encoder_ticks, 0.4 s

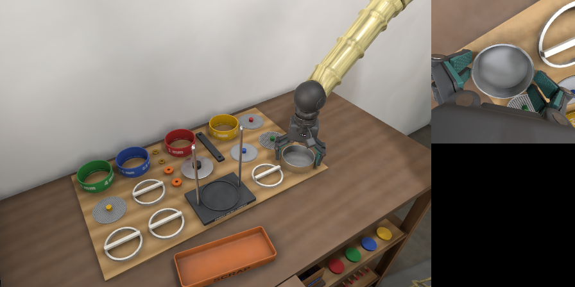R joints 132 49 27 129 94 52 -41, 559 -283 30, 0 0 -100, 97 24 0, 112. Torso joints 596. Base. Camera 424 496 748, 37 -66 -65, -88 -47 -3
3549,2609,2351,3516,3122,2641,1585,112,596,0,0,2048

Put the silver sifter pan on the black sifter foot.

3547,2608,2351,3515,3118,2639,1587,92,596,0,0,2048
